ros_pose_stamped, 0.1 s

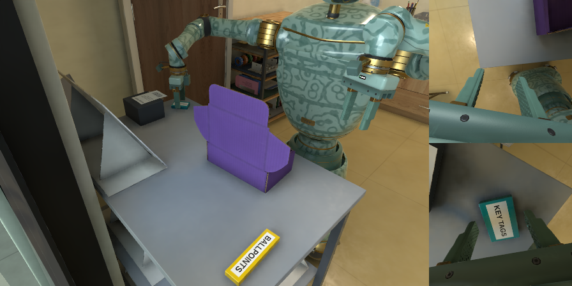R 443 -445 25, 1 0 -100, -85 -53 -1, 71. L 472 234 197, 14 -1 -99, -44 -90 -5, 50. Base. Camera 1159 381 534, -62 -55 -55, -66 75 0
right_pose: {position: {x: 0.4434, y: -0.4455, z: 0.0249}, orientation: {x: -0.875, y: 0.484, z: -0.002, w: 0.002}}
right_gripper: {position: 0.0705}
left_pose: {position: {x: 0.4720, y: 0.2335, z: 0.1971}, orientation: {x: -0.971, y: 0.229, z: -0.068, w: 0.011}}
left_gripper: {position: 0.0499}
base: {forward: 0.0000, left: 0.0000, turn_left: 0.000}

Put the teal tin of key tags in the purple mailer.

right_pose: {position: {x: 0.4438, y: -0.4455, z: 0.0154}, orientation: {x: -0.875, y: 0.484, z: -0.005, w: 0.001}}
left_pose: {position: {x: 0.4720, y: 0.2337, z: 0.1971}, orientation: {x: -0.971, y: 0.229, z: -0.068, w: 0.011}}
base: {forward: 0.0000, left: 0.0001, turn_left: 0.000}
